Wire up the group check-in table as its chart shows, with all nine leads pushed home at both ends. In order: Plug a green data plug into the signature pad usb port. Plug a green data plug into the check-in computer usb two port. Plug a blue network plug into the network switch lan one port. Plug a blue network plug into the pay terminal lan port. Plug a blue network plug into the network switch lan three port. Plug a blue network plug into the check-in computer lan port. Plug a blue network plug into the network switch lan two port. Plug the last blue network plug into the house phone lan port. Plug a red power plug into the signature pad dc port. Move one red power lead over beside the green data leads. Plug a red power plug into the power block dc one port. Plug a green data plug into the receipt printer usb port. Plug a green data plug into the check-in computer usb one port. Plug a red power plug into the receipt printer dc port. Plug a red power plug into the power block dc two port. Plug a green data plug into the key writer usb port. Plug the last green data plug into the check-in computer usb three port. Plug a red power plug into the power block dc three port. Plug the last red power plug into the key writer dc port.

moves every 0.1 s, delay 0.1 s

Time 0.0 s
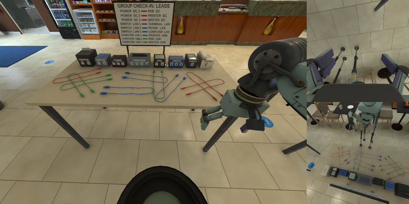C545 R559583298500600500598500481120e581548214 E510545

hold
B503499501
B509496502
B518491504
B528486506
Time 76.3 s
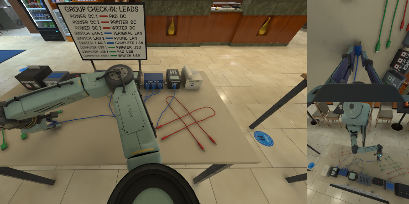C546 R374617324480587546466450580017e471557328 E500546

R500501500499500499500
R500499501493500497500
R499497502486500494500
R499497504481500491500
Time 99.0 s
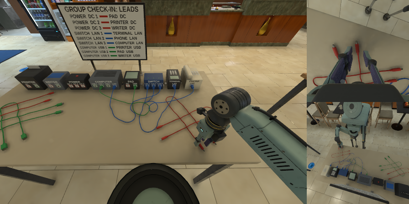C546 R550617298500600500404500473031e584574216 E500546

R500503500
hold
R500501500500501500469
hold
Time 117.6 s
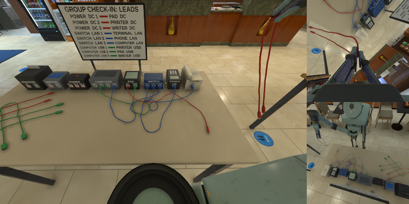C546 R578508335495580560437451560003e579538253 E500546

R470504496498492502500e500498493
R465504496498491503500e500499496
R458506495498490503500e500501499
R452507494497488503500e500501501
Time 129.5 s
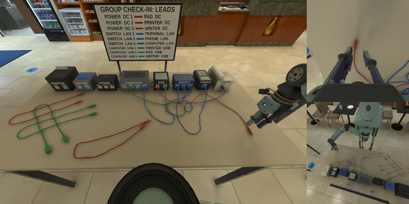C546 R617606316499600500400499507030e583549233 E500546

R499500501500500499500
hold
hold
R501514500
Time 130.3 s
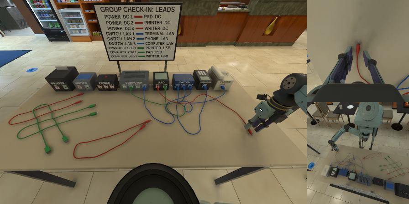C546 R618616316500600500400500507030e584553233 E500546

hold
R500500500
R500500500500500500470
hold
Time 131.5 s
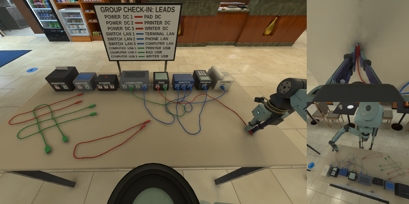C546 R618619316500600500400500507010e585554232 E500546

R500484500499500500500
R500466500498500500500
R499456500498500500500e494478507
R497454501e493477507
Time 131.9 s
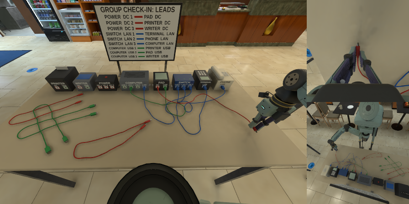C546 R618609316500600498400500507010e584551234 E500546

R492452504499497500500
R486455506500493500500e496487508
R482457508500491500500e499495509
R479459509500490501500e500498512
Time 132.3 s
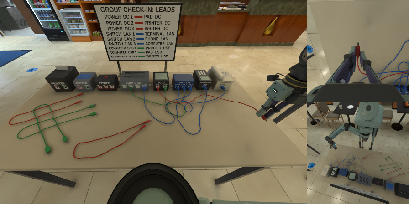C546 R613586319501600498400501499010e581542237 E500546

R476460511499489501500e500497516
R473462513499487500500e499496517
R467469516500485500500e499497518
R462478518500483500500e499498518
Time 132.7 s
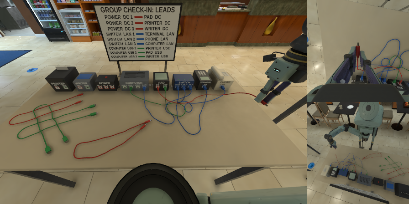C546 R602571324501600498402501482010e581541242 E500546

R459488519499481500500e498497517
R457496520499480501500
R457499520500479501500
R456500520500479501500
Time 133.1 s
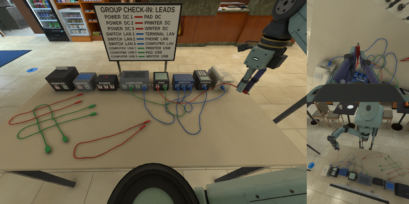C546 R582566334502600498413500450010e580540252 E500546

R456500520500479501500e496498521
R455500521500479500500
R456500521500479500500e493495522
R455500521500479501500e491493524
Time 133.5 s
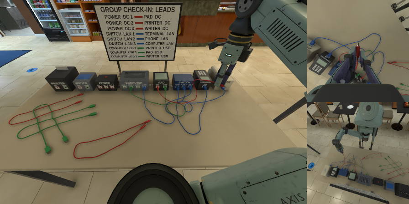C546 R565566342503600498430500428010e579540260 E500546

R455500521501479501500e491496526
R455500521501479500500e490499529
R456500520500480500500e488500531
R456500519500480501500e487500531
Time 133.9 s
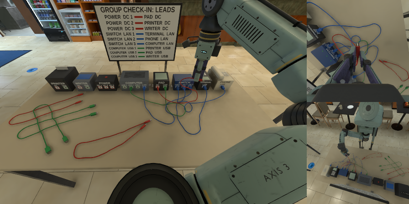C546 R543566352503600499460500408009e573537275 E500546

R455500518500479501500e486500530
R454500515500479500500e484500529
R454500512501479500500e483501528
R453500509501479501500e483501526
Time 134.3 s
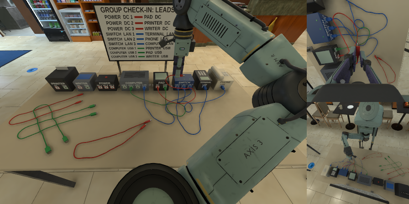C546 R522566359503600500492500400009e566537289 E500546

R452500506500479501500e482500525
R452500503500479500500e480499524
R452500501500480500500e479500523
R452500501500480501500e477500523
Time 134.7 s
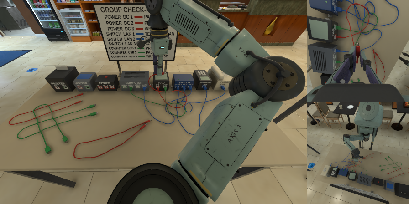C546 R503566361503600500521500402009e559537297 E500546

R452500501500479501500e476500523
R451500500500479500500e473500524
R452500500500480500500e471501523
R451501501500479501500e469501521
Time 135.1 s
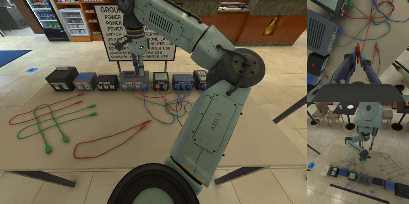C546 R479566362503600501554499416009e545537311 E500546

R452502501500479501500
R452503501501480500500
R454509501501481500500
R455517500500481501500e470508517
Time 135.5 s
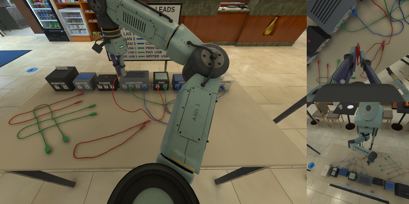C546 R460567362502600502575499433010e534538318 E500546

R458524501500482501500e473511515
R461527501501483501500e476514514
R462529501501484501500e475516514
R462531500500484500500e475516512
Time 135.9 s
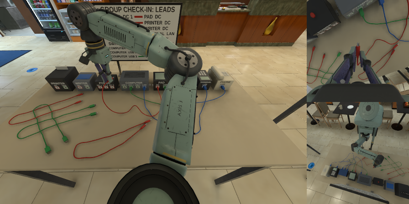C546 R440580363501600502591500459010e518544326 E500546

R463531500500484500500e474516511
R463531501500484501500e473517510
R463532501500484501500e473518508
R464531503501485501500e472517507
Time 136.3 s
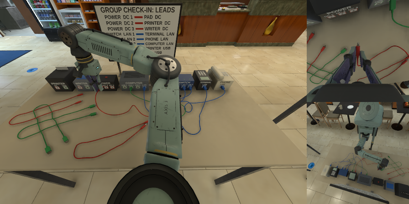C546 R423594363501600502598499483010e505552331 E500546

R466532509501485501500e471518506
R471531517501488500500
R482527528501493500500
R492523536500497501500
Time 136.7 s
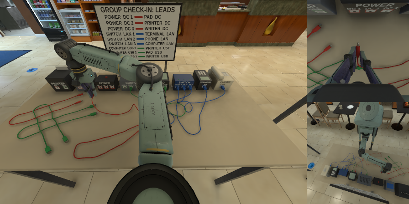C546 R411607371501600502600499501010e492560333 E500546

R498514534500499501500
R500507526
R501502515
hold
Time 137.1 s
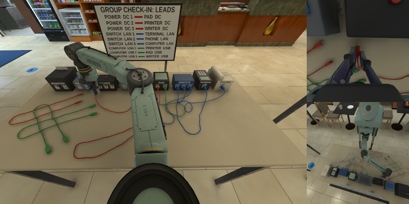C546 R410612381500600502600500502010e486563333 E500546

hold
hold
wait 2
R500499502
R501499504500499500500
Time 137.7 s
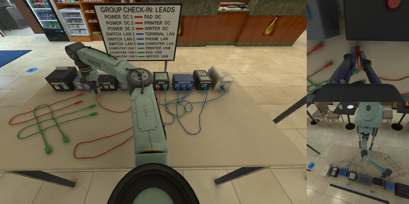C546 R411612382500600502600500502010e486563333 E500546

R501500505
R500500505
R499500505
R500500505e499496498
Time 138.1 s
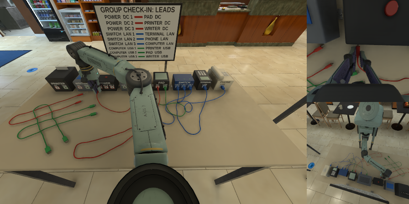C546 R411611384500600502600500502010e485563333 E500546

R500500505
R500499505501500500500
R500499506
R500499507
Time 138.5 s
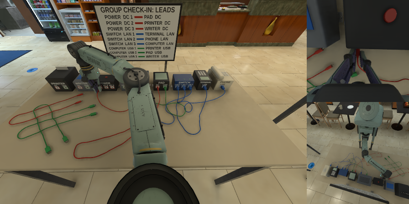C546 R411612386500600502600500503010e483562332 E500546

R500499508
R499500509
R499500510
hold
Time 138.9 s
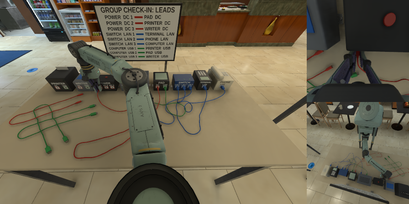C546 R411612388500600501600500502010e481563332 E500546

R500500504
R500500502
R500500501
hold
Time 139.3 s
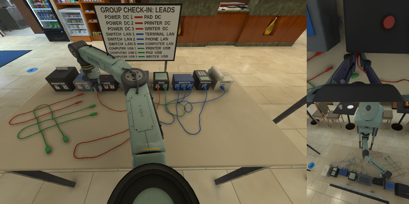C546 R411612388500600502600500503010e482563332 E500546

R500499501
hold
hold
R500499501500500500521
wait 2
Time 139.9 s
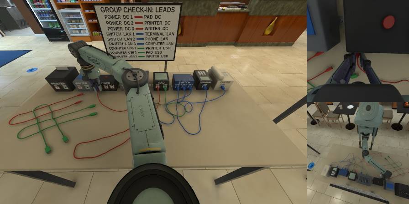C546 R411611388500600502600500503013e482563332 E500546

hold
hold
hold
R500496496
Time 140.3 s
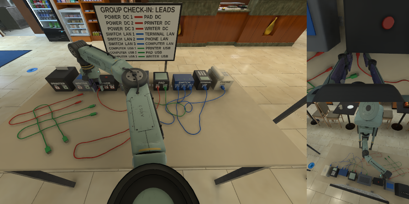C546 R411611388500600502600500503031e482562332 E500546

R500485486498500500500
R501480473
R501485459e523490502
R501494456499500500500e525493501
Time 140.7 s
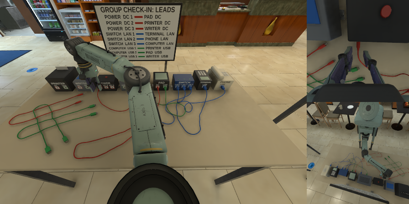C546 R411605379500600501600500503031e489559333 E500546

R501498463
R501499476
R501499488
R500500497
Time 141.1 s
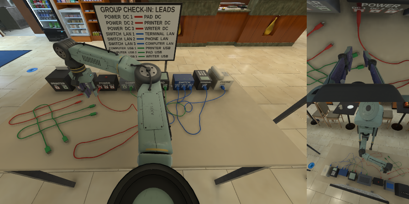C546 R411604366500600501600500503031e494558333 E500546

hold
hold
hold
B500504500
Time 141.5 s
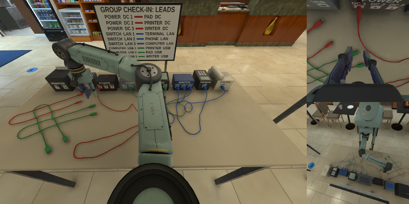C546 R411604365500600500600500503031e494558333 E500546

B500509500
B500515500
B500521500
B499526500
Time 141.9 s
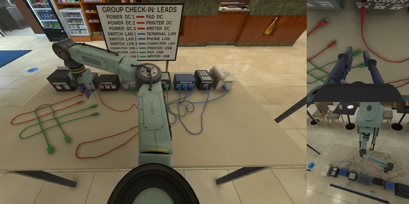C546 R411604365500600500600500503031e493558333 E500546

B499530500
B499533501
B500536501
B500539500
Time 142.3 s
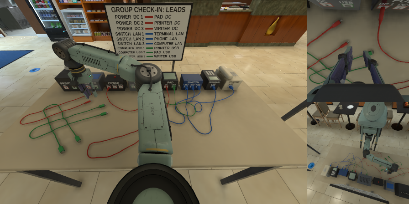C546 R411604365500600500600500503031e492558333 E500546

B500540500
B499541500
B499542500
B499540500
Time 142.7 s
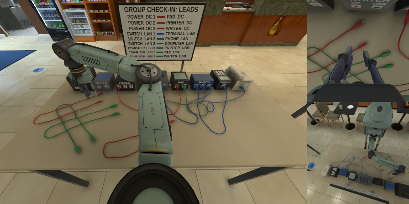C546 R411604365500600500600500503031e492558333 E500546

B499539501
B500538501
B500535500
B500530500
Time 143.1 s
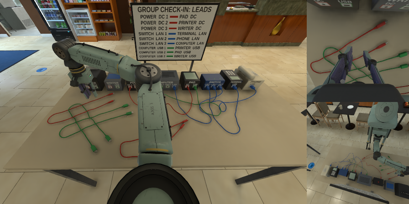C546 R411604365500600500600500503031e492558333 E500546

B499526500
B499522500
B500518500
B500513500
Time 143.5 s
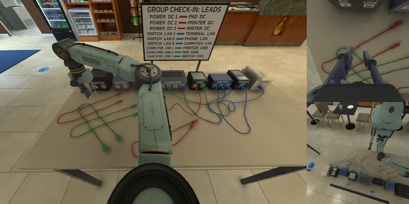C546 R411604365500600500600500503031e493558333 E500546

B500507500
hold
hold
hold
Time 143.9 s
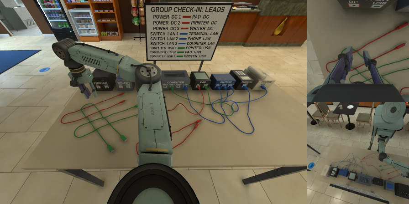C546 R411604365500600500600500503031e494558333 E500546

hold
R515501498500508500500
R532501496500517500500
R547501495500524500500e547498498
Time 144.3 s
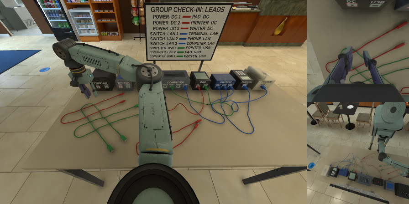C546 R413604365500600500600500498031e497558333 E500546

R553502494500528500500e553497494
R557502494499530500500e555497490
R558502493499531500500e555498486
R559502493499531500500e554497482
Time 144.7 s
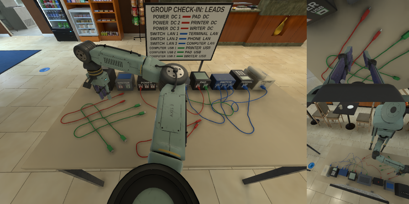C546 R439605362500600501589501454031e525557328 E500546

R559502493499531500500e552496478
R553502494499528500500
R546502494499525499500
R536502496499519499500
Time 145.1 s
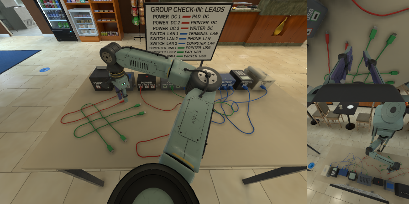C546 R461606359499600501564501423031e542556321 E500546

R525501497499513500500
R513501498499507500500
R504500500
R500500500500500499500
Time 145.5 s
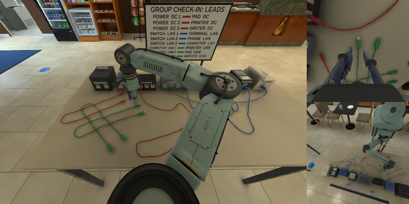C546 R472606357499600500546500411031e551557315 E500546

R500500500
R500502500
R501514500500501500500e501503500
R502527500500502500500e505509499
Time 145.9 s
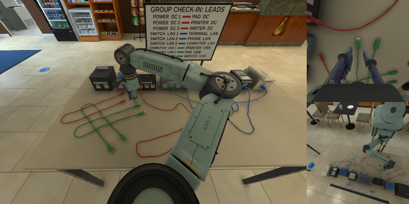C546 R472607357500600500545500411031e551557315 E500546

R502527500
R501521500
R500511499
R500503500
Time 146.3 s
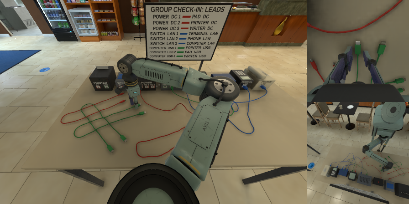C546 R473618357500600500544500410031e552562315 E500546

hold
R500500500500500500469
hold
hold
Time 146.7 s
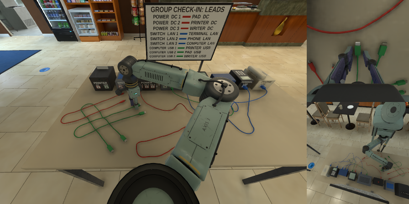C546 R473618357500600500544500410027e553562315 E500546

hold
hold
hold
hold
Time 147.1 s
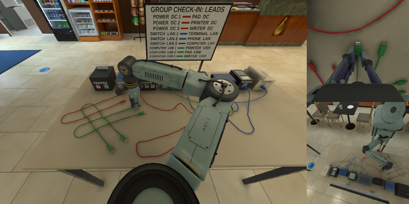C546 R473618357500600500544500410015e553562315 E500546

hold
hold
hold
R500483500501500499500
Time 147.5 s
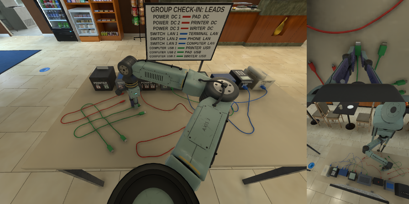C546 R473618357500600500544500410015e552562315 E500546

R497466501501498498500
R483459502501490498500e481477507
R466463504500479499500e469481515
R450477507500469499500e456493524
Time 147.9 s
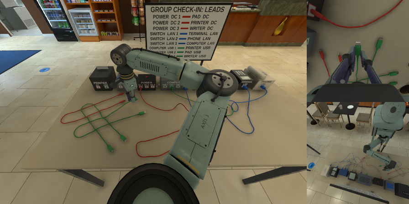C546 R465602358502600502558500418015e545554318 E500546

R439492509500462500500e447501527
R435501509500459500500e443505525
R435503509501459500500e442507521
R436510514501461501500e441510517
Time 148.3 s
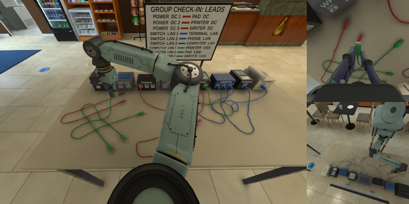C546 R441600362502600501591499459015e527554327 E500546

R444518521501465501500e446513512
R465522531501478501500e461514507
R484522539501490501500
R496515536
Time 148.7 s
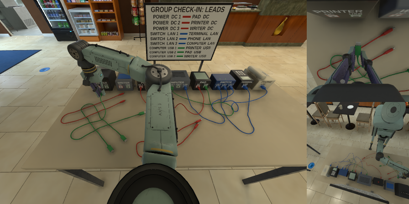C546 R422608373501600501600499500015e503559333 E500546

R500509528
R501504515
hold
R501501502
